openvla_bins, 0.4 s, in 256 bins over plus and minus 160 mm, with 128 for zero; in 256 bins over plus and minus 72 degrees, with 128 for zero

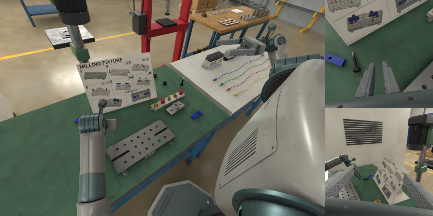R 301 -293 725, -99 9 -6, -11 -65 75, 128. L -272 89 766, -13 13 98, 99 3 13, 19. Camera 1603, 10 -66 -75

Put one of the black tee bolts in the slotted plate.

128 128 128 128 128 128 255 94 120 142 102 123 115 53
